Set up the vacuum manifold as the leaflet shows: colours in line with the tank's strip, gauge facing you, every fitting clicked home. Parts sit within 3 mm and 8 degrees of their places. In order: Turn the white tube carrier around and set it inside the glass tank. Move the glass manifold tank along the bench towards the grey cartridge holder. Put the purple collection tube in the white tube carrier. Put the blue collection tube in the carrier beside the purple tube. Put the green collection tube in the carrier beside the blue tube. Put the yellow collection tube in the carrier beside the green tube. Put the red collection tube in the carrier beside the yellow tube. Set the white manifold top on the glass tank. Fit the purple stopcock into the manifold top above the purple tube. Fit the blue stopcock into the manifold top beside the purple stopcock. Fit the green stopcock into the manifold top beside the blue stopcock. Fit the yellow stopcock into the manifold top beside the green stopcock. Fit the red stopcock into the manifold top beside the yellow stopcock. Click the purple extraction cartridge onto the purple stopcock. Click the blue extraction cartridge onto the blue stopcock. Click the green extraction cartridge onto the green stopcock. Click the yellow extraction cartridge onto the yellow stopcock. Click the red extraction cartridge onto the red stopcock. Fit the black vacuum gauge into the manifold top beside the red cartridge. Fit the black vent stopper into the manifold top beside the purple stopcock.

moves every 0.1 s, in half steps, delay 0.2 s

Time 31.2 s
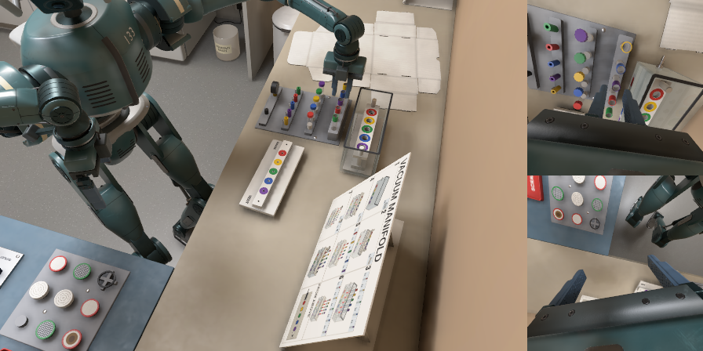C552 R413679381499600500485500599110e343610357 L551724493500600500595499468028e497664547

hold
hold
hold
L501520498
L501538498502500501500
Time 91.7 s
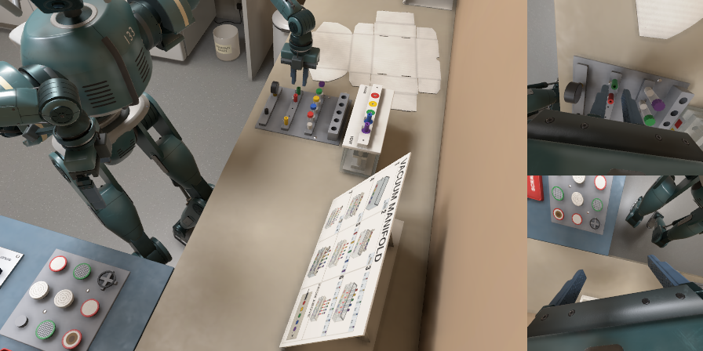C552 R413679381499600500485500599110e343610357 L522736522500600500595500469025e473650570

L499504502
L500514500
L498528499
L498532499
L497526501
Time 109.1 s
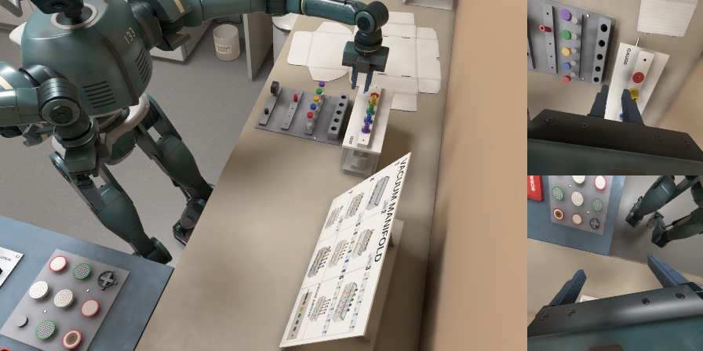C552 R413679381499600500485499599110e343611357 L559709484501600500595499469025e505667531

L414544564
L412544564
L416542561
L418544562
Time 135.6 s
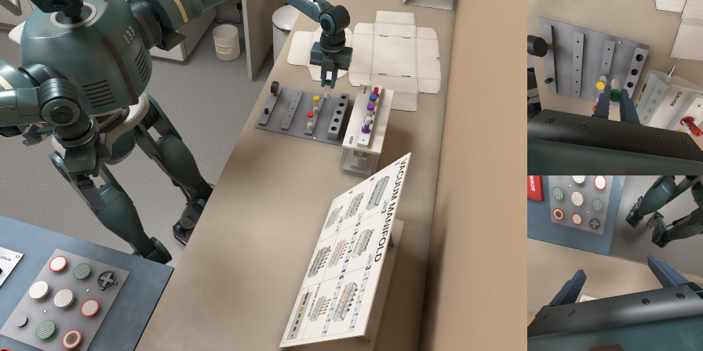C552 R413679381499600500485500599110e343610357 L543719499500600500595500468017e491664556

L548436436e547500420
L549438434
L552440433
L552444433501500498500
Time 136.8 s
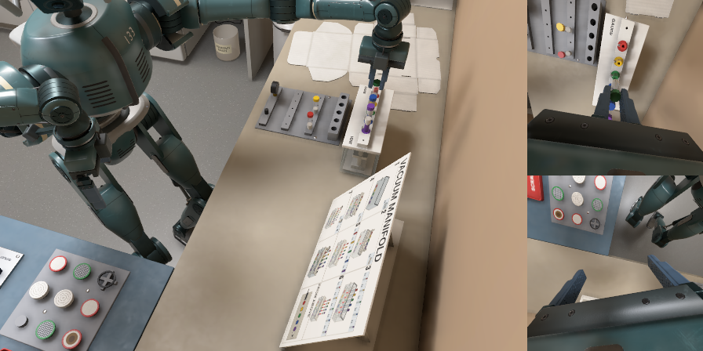C552 R413679381499600500485500599110e343610357 L568694467500600500595500469017e510661510

L499512502
L497524501
L499528502
L501528503
L501532503
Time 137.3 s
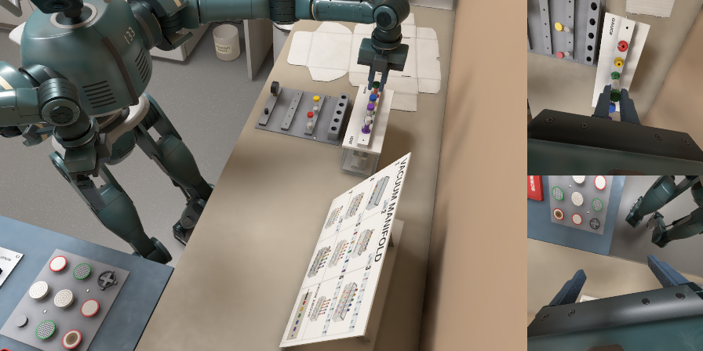C552 R413679381499600500485500599110e343610357 L567696467500600500595500468017e510662511

L500540504
L500538504
hold
hold
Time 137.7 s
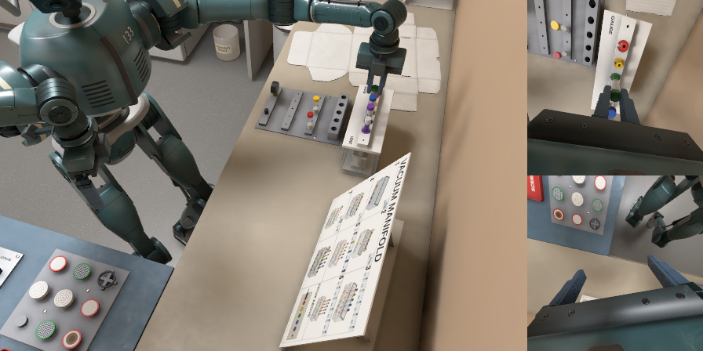C552 R412679381499600500485500599110e343610357 L567699467501600499595499468017e509664512

L502516501
L503504499503500503514
L501502498
hold
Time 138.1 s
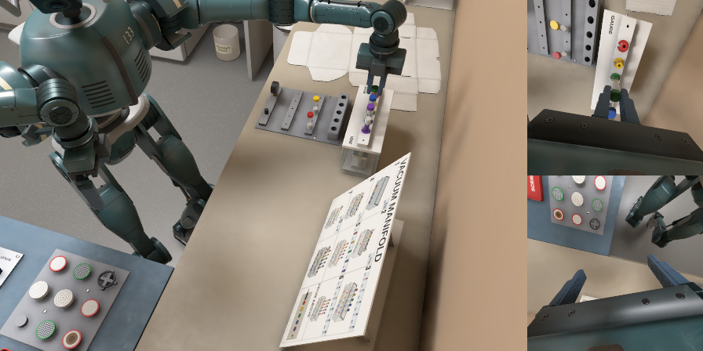C552 R413679381499600500485500599110e343610357 L567699467501600499595499468018e509664512

L498494499
hold
hold
L500494500
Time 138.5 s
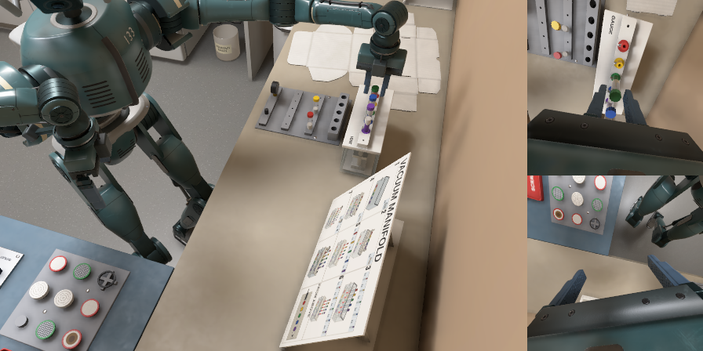C552 R413679381499600500485500599110e343610357 L567699467500600500595500468031e509663511

L500478500
L499462502
L491456509
L478460519
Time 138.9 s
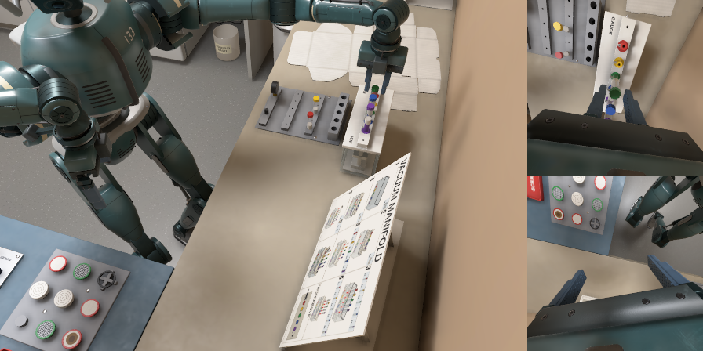C552 R413679381499600500485500599110e343610357 L567696467500600500595500468031e510662511

L459486538e493504565
L443516553e482520595
L434542565e471528608
L432554564e464522604
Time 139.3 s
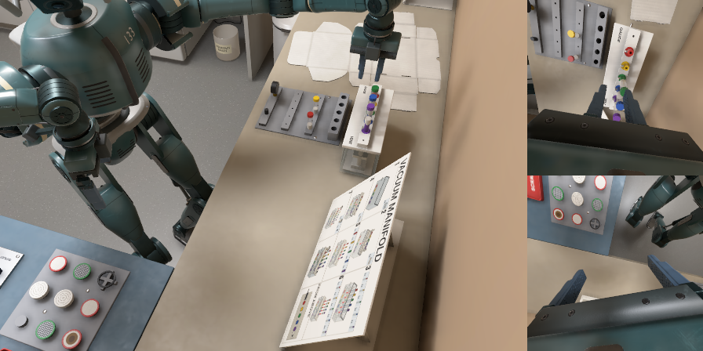C552 R413679381499600500485499599110e343610357 L561691473500600500595500468031e509661517

L433560562
L436564559
L439570558
L443574553498500504500
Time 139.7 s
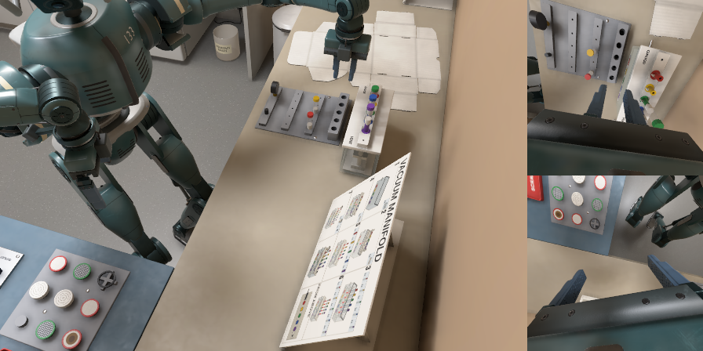C552 R413679381499600500485499599110e343610357 L547702486501600500595499468031e501665539

L451578546
L459580537
L474570523
L488550512
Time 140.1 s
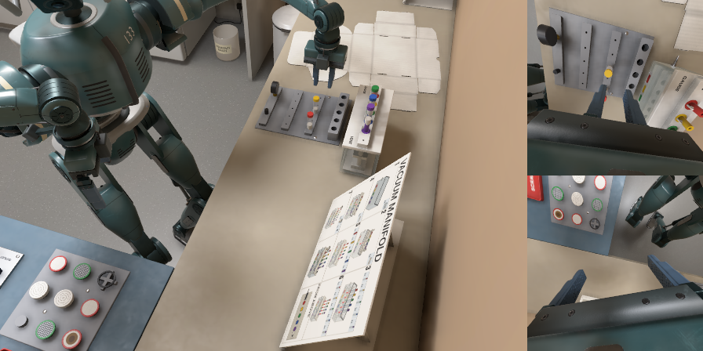C552 R413679381499600500485499599110e343610357 L536718497500600500595500468031e491664555

L496526505
hold
hold
hold
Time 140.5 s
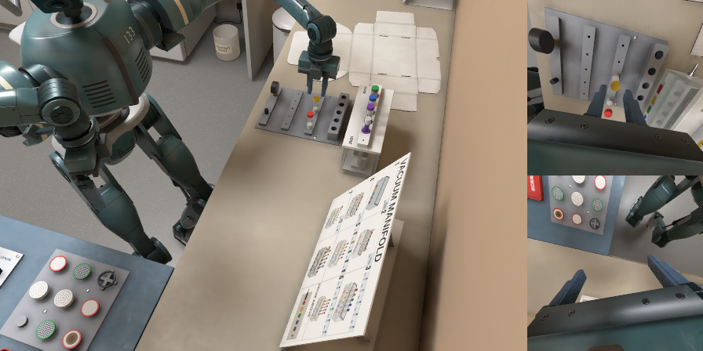C552 R413679381499600500485499599110e343610357 L534727499500600500595500468031e488663558

hold
L501520498
L500538500
L499544502
L500534500
L500520500
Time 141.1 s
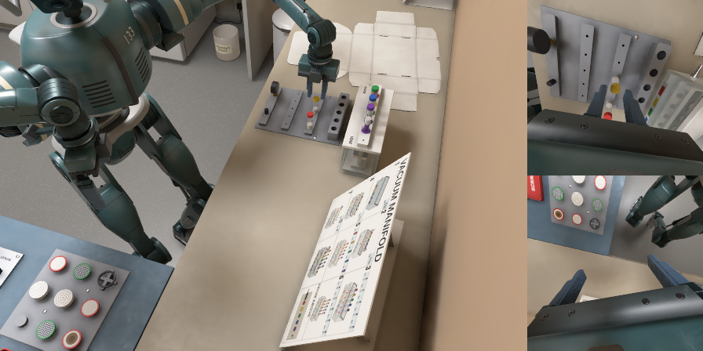C552 R413679381499600500485500599110e343610357 L534731499500600500595500468031e489664558

hold
hold
L500500500500500500469
hold
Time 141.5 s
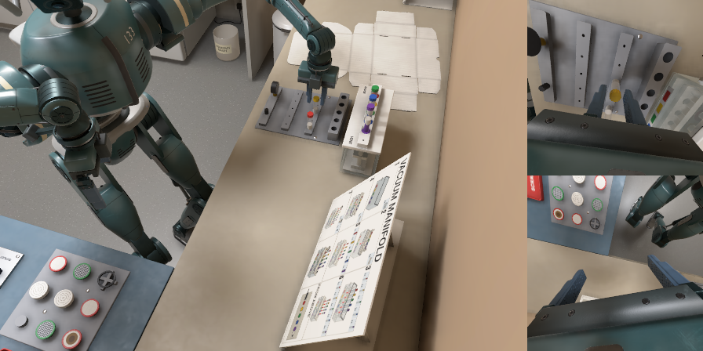C552 R413679381499600500485500599110e343610357 L534736499500600500595500468031e489665557

hold
hold
hold
hold
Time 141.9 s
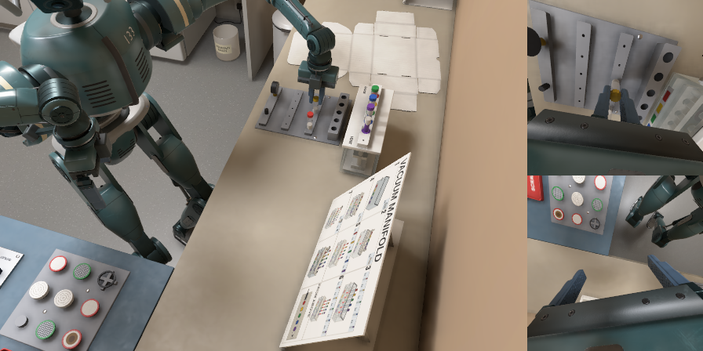C552 R413679381499600500485500599110e343610357 L534736499500600500595500468017e489665557

L503480499
L507458494
L525434483
L544422471
L556418464
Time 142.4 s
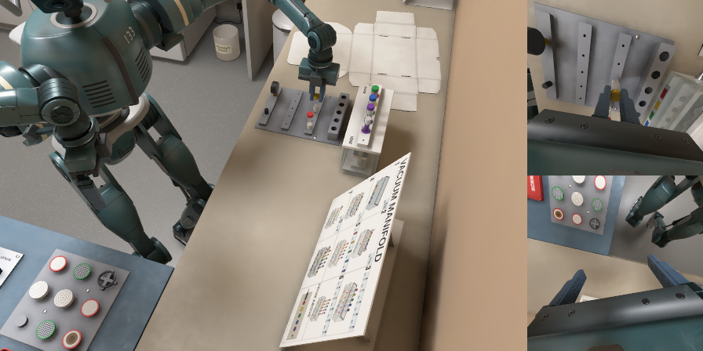C552 R413679381499600500485500599110e343610357 L534731498500600500595500468017e489664557

L562420460e541508442
L565424457501500498500
L568424456
L571428455
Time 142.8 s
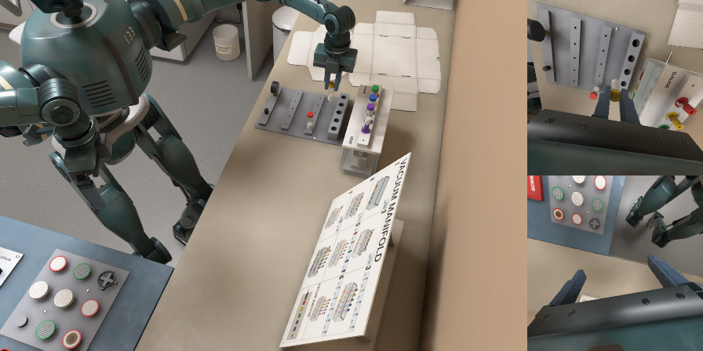C552 R413679381499600500485500599110e343610357 L545714492499600499595501469017e496667548

L571430455
L570440457
L565454459502500496500
L546482470
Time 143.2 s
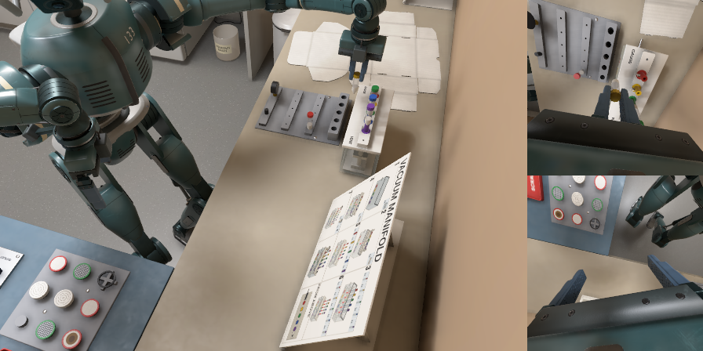C552 R413679381499600500485500599110e343610357 L560699482499600499595501468017e506665530

L527504484
L513512495
hold
hold
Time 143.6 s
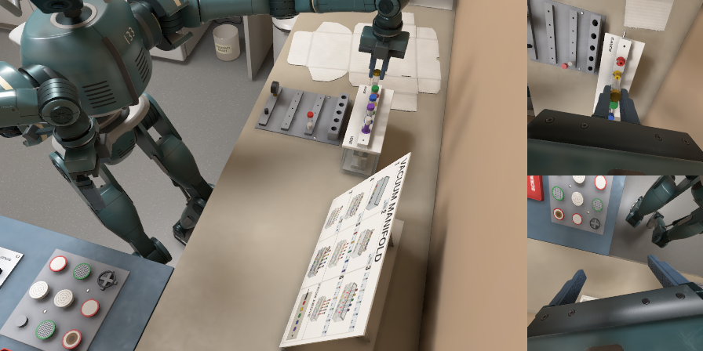C552 R413679381499600500485500599110e343610357 L569693476500600500595500468017e509661515

hold
L500512500
L500522500
L499528502
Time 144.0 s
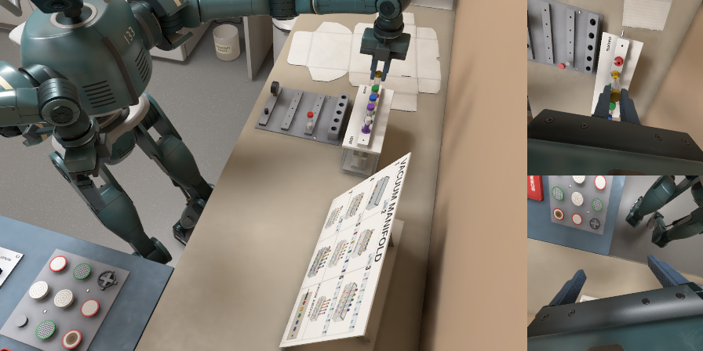C552 R413679381499600500485500599110e343610357 L570694476500600500595500468017e509661515

L501528503
L500530504
L500538504
L500536504
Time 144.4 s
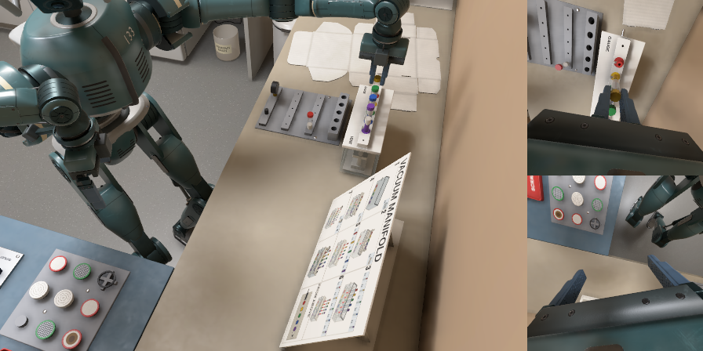C552 R413679381499600500485500599110e343610357 L570698476501600500595499468017e509663516

hold
hold
L501516503
L502504501503498503514
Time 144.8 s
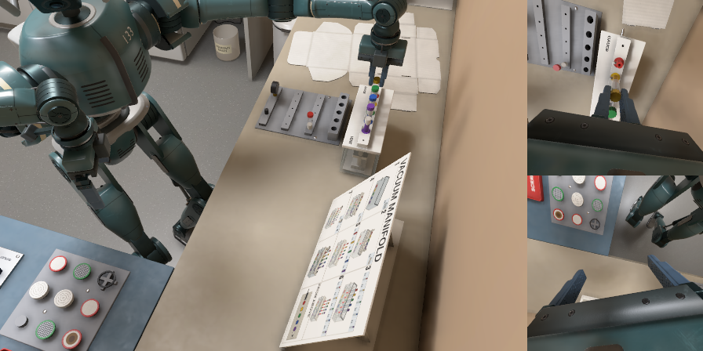C552 R412679381499600500485500599110e343610357 L570699476502600499595498468017e509664517

L501502498503498503500
L500500500
hold
hold
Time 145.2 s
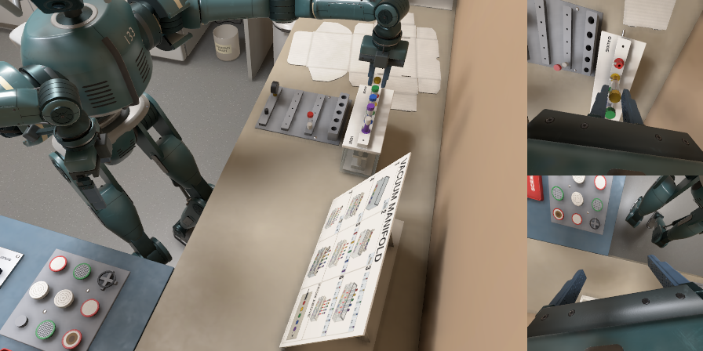C552 R413679381499600500485499599110e343610357 L570700476500600500595500469028e509664515

L500498500
L500494500
L500478500
L498464499
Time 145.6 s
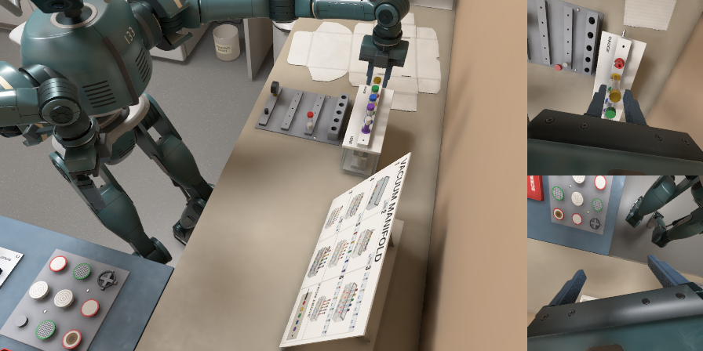C552 R413679381499600500485500599110e343610357 L570699476500600500595500469031e509663515

L489456500
L477460503e497484521
L453484507
L429514512
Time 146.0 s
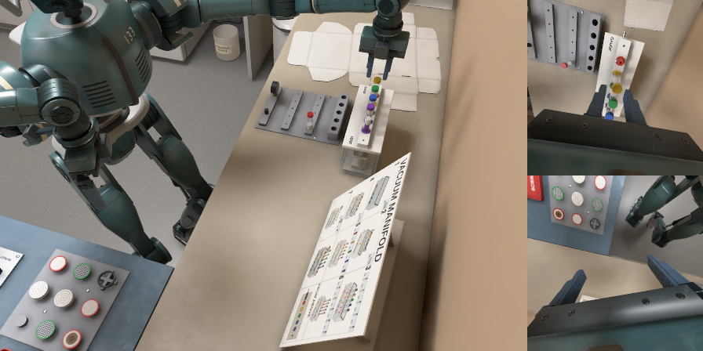C552 R413679381499600500485500599110e343610357 L568691476500600500595500469031e509661515

L417540513499500502500
L413554513
L414562512
L417566513
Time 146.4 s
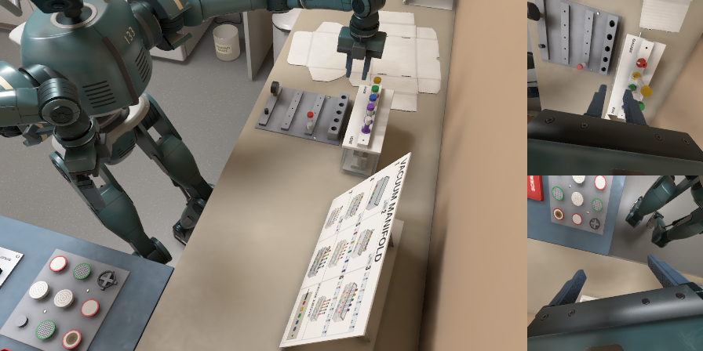C552 R413679381499600500485499599110e343610357 L554695478501600500595499469031e506664528

L423570511
L427576511
L439582510
L452582509
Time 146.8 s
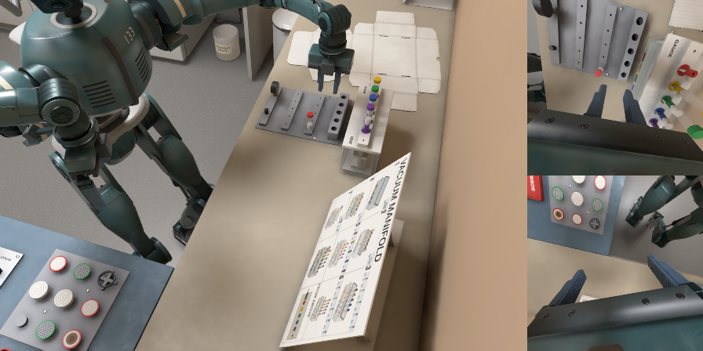C552 R413679381499600500485499599110e343610357 L537709480501600500595499469031e500668542

L469568506499500502500
L486548502
L496524500
hold
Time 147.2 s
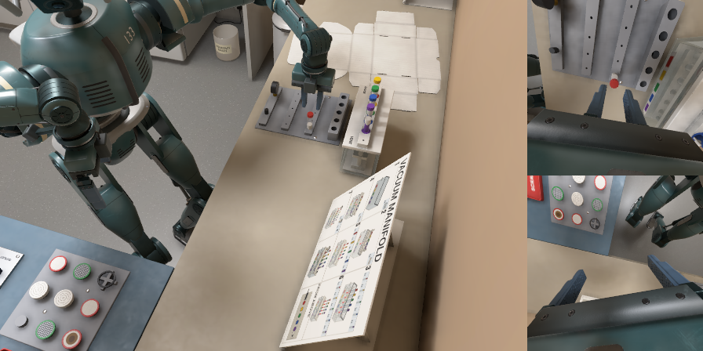C552 R413679381499600500485499599110e343610357 L528725482500600500595500469031e495669549

hold
hold
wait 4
L500518500
L500538500
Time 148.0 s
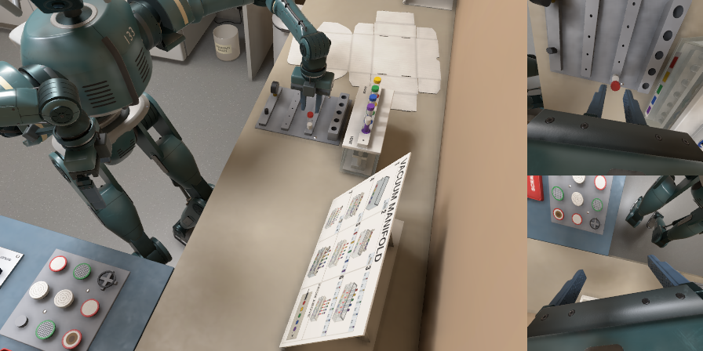C552 R413679381499600500485500599110e343610357 L528727482500600500595500469031e495670549

L502544501
L502536501
L500520500
hold
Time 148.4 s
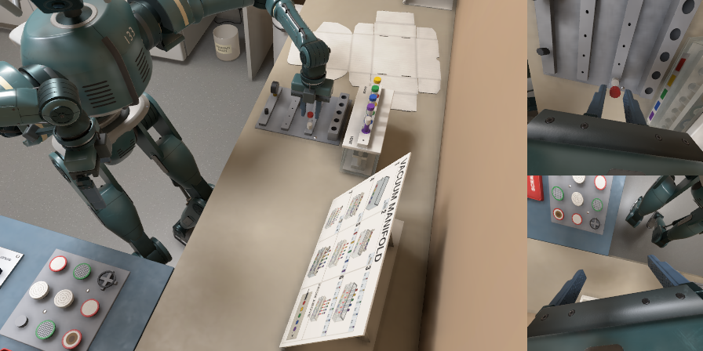C552 R413679381499600500485500599110e343610357 L528734482500600500595500469031e495672549

hold
L500500500500500500469
hold
hold
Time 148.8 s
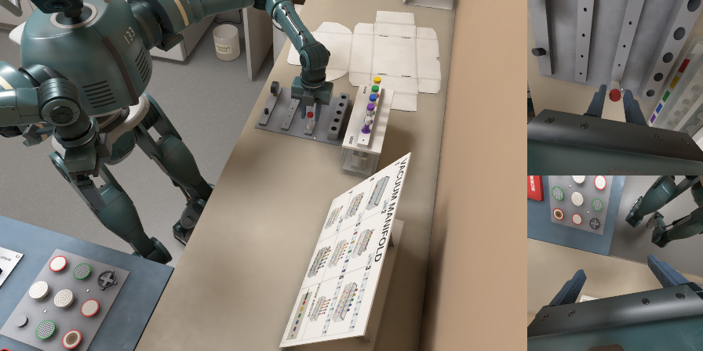C552 R413679381499600500485500599110e343610357 L528735482500600500595500469031e495672549

hold
hold
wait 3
L502480501
L506456501
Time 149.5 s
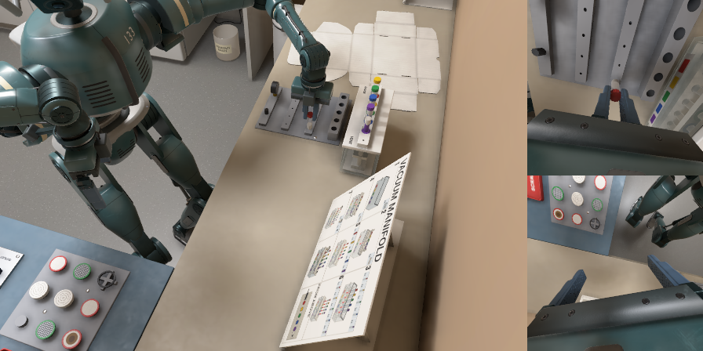C552 R413679381499600500485500599110e343610357 L528735482500600500595500469017e495672549

L525432503e506480496
L545420507
L561416510
L568420511
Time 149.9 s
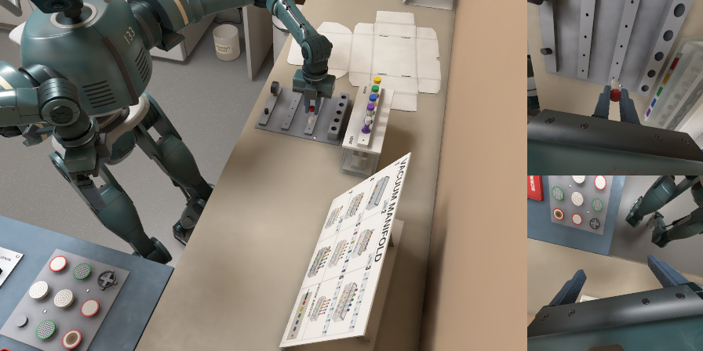C552 R413679381499600500485500599110e343610357 L530727482500600500595500469017e495670549

L572422510
L575424509
L577428508
L583434506
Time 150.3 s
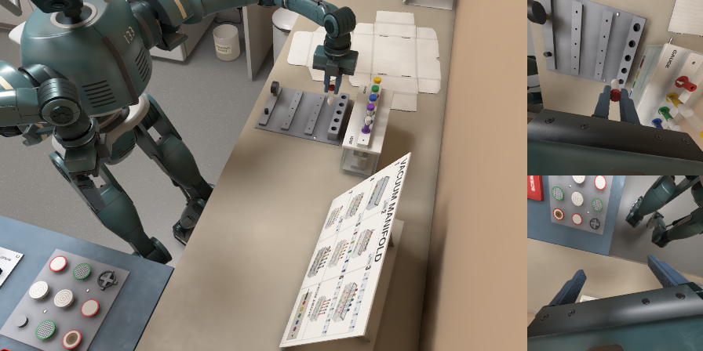C552 R413679381499600500485500599110e343610357 L544710485499600500595500469017e499668543

L590446499
L593462493502500496500
L576482492
L552498491
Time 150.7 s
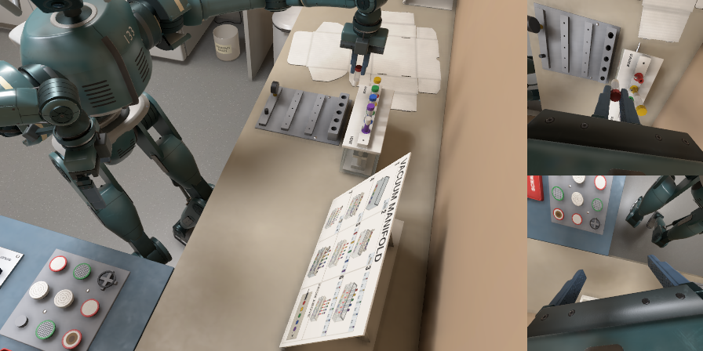C552 R413679381499600500485500599110e343610357 L561696486499600499595501469017e506664530

L528504495
hold
hold
hold
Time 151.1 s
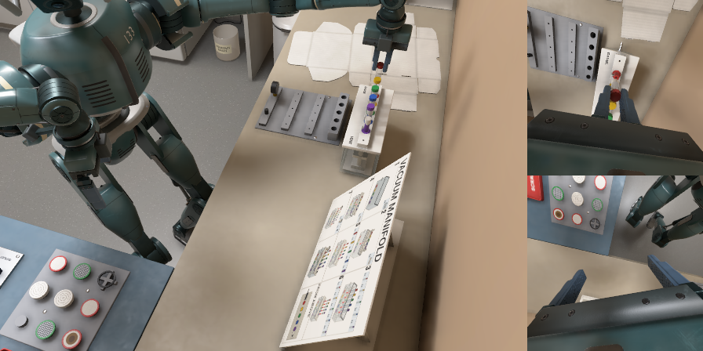C552 R413679381499600500485500599110e343610357 L573694484499600500595501469017e509660517

hold
hold
L500502500
hold
hold
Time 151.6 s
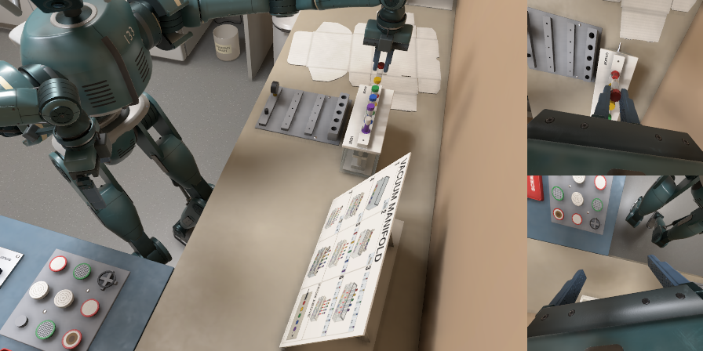C552 R413679381499600500485500599110e343610357 L573694484500600500595500469017e509660517

hold
L498510499
L498522499
L500528500
L501528503
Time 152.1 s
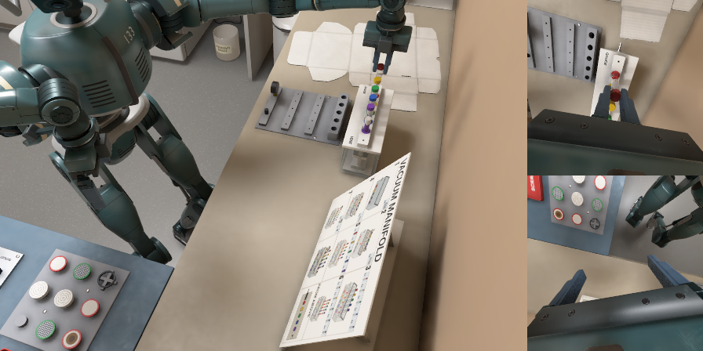C552 R413679381499600500485500599110e343610357 L573695484500600500595500469017e509661518

L500530504
L500538504
L500538504
hold
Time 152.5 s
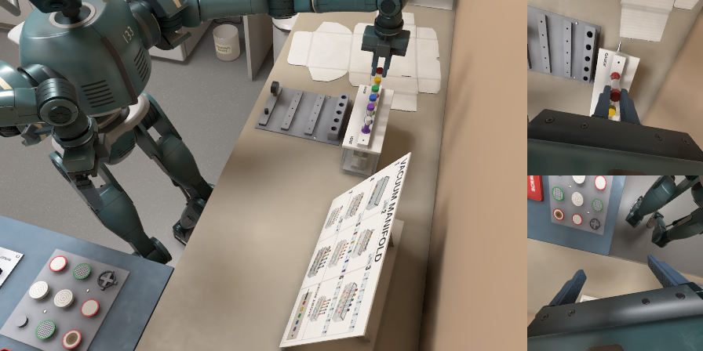C552 R412679381499600500485500599110e343610357 L573699484502600499595498469017e508663519

hold
L502516501
L503504499503502503514
L501500498
L500500500502500501500
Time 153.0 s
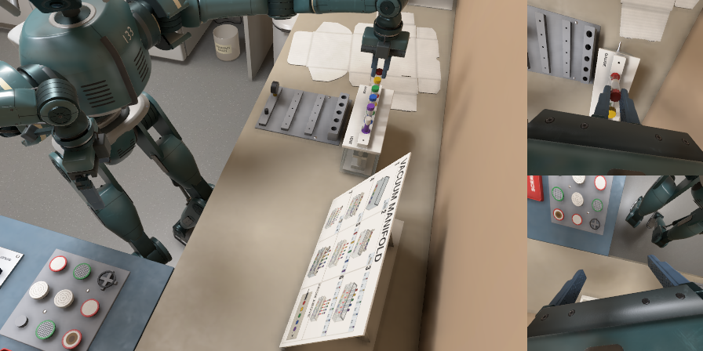C552 R412679381499600500485500599110e343610357 L573699484501600499595498469017e508664519

hold
hold
L500498500
L500494500
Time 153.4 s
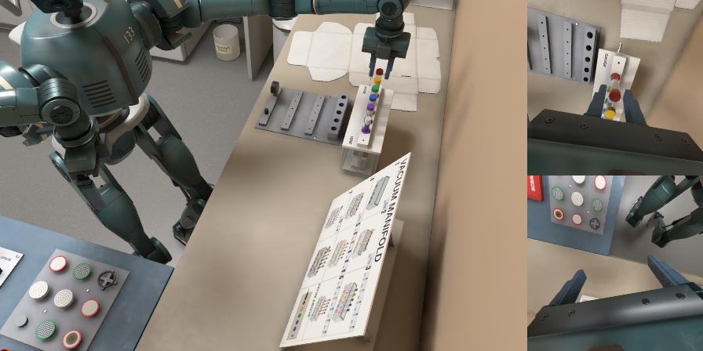C552 R413679381499600500485500599110e343610357 L573699484500600500595500469031e509663518

L500478500e503482497
L497462501
L485454509
L468462517
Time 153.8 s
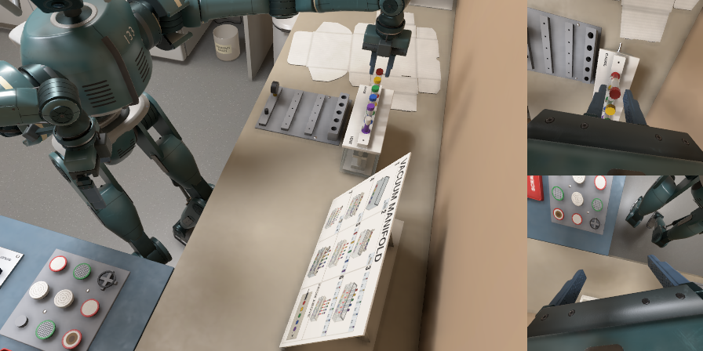C552 R413679381499600500485500599110e343610357 L573696484500600500595500469031e509662518

L445488530499500502500
L423516540
L411536546
L411546548
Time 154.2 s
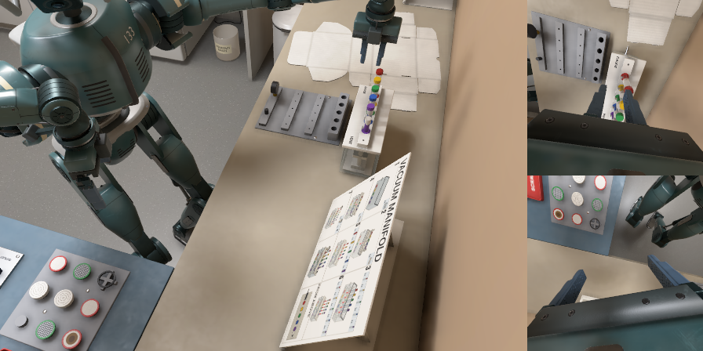C552 R413679381499600500485499599110e343610357 L564691489500600500595500469031e507661526

L411554546
L414556545
L414556545
L414558545
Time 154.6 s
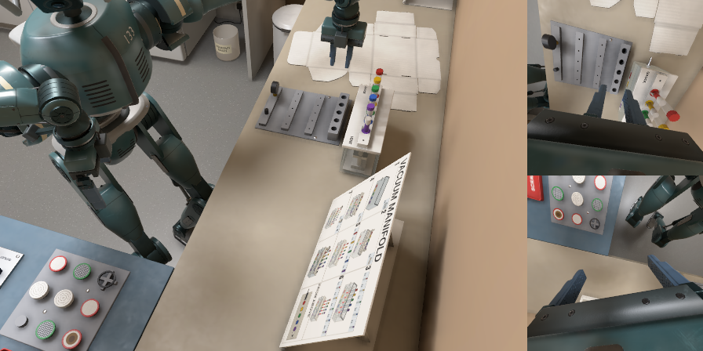C552 R413679381499600500485499599110e343610357 L546701498501600501595499469031e496664548

L414558545
L414556545498500504500e433456556
L416554546e433458547
L417554544e434460540
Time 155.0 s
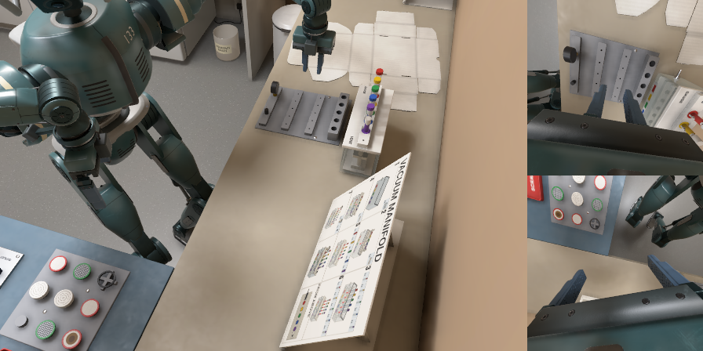C552 R413679381499600500485499599110e343610357 L528713508501600501595500468031e482656564

L417554544e438456531
L420550541500498500500
L437540533
L457528522
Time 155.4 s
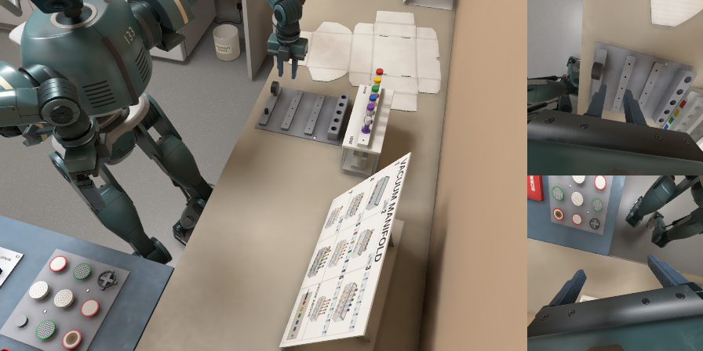C552 R413679381499600500485500599110e343610357 L510724517500600500595500468031e468647573

L479514513
L494504504
hold
hold
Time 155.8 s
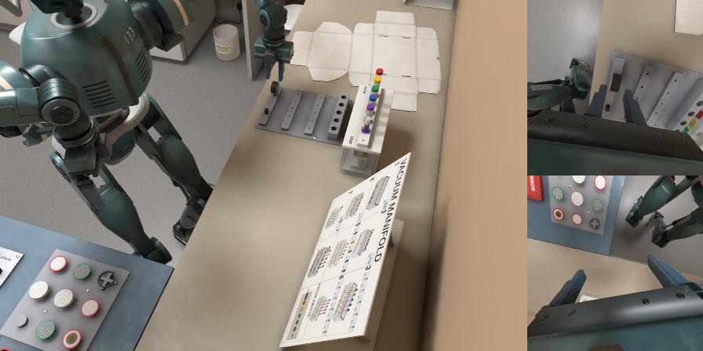C552 R413679381499600500485500599110e343610357 L502730521500600500595500469031e461642575

L502514501
L500530500500502500500
L500540500
L500544500
L500538500
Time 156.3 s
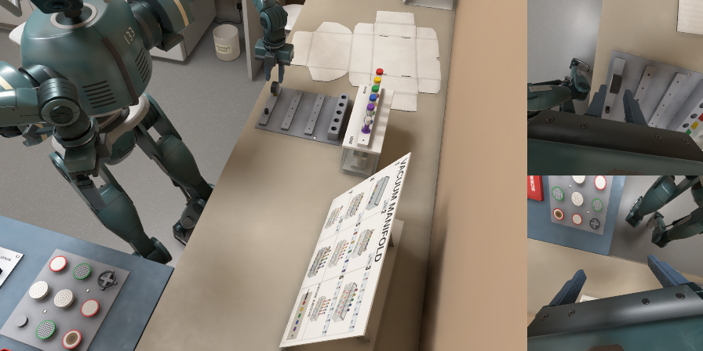C552 R413679381499600500485500599110e343610357 L502733521500600500595500469031e463642574

L499526502
L500512500
L500504500
hold
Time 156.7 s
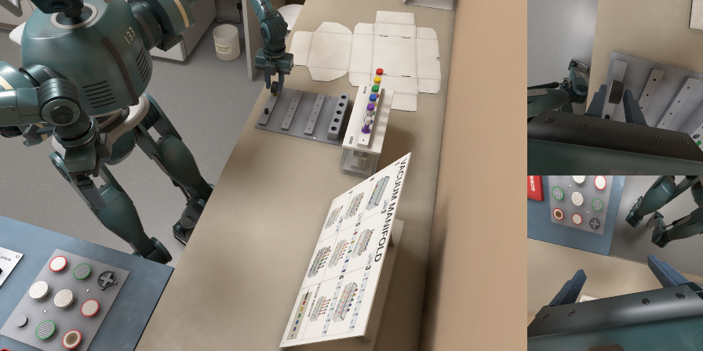C552 R413679381499600500485500599110e343610357 L502740521500600500595500468031e467645573

L500500500500500500469
hold
hold
hold
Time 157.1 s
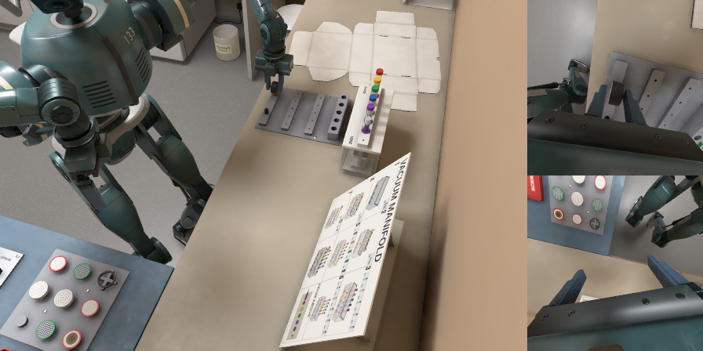C552 R413679381499600500485500599110e343610357 L502741521500600500595500468026e467645573

hold
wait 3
L504478502
L513456501
L542442504
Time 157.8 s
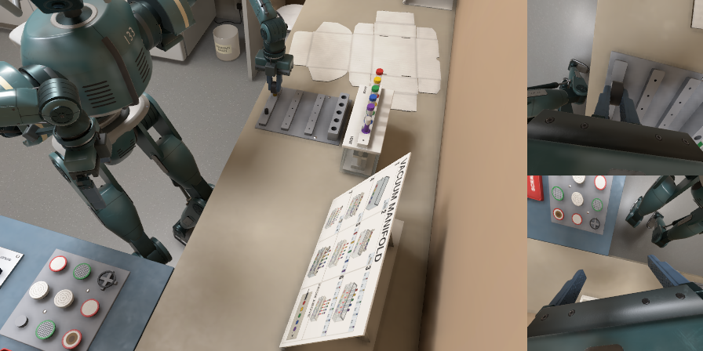C552 R413679381499600500485500599110e343610357 L502741521500600500595500468017e467645573

L572442506
L595452508
L605460505
L609464501
